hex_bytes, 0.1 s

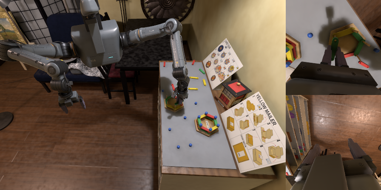R -441 733 556, 0 100 0, -96 0 -28, 94. L 239 914 735, 0 100 1, -49 -1 87, 17. Base. Camera 1011, -3 75 66, 100 4 0

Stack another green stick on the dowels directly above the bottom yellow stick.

8008008008008008000008077FD830800800800FFF800800800
